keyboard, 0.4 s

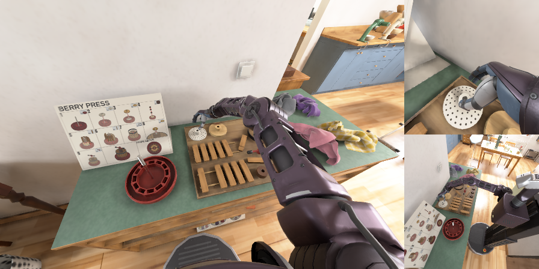R -27 506 541, -44 86 -24, -47 0 88, 50, tips 13 8 105, 20 70 105, 5 70 105, -8 34 55, -18 33 50. Base. Camera 1382, 0 74 68, 100 0 0

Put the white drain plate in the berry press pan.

> f33 s5
